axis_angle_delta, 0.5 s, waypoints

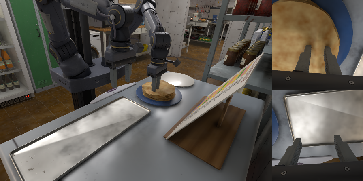R 531 -212 151, 0 0 -100, 0 -100 0, 60. L 553 -4 57, 1 0 -100, 9 -100 0, 24. Base. Camera 920 -577 402, -57 67 -48, 75 66 4

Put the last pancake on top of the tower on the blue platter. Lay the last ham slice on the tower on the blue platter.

right position: 0.0 0.0 0.0
left position: 0.0 0.7 2.3; rotation: 0.69 0.70 0.19 0.3; gripper: 2.4
